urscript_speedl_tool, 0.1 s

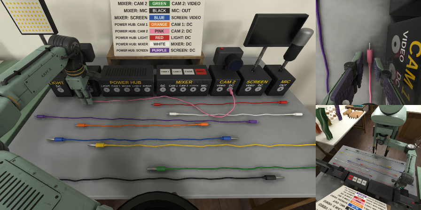R -310 472 499, -5 100 8, -2 -8 100, 21. Base. Head 0 46. Camera 1322, 0 72 70, 100 0 0

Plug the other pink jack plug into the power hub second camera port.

speedl(in_tool([-0.004, -0.001, 0.011, 0.00, 0.00, 0.00]), a=5)
rq_move(210)
set_base([0.000, 0.000, 0.00])
set_head([0.00, 0.00])
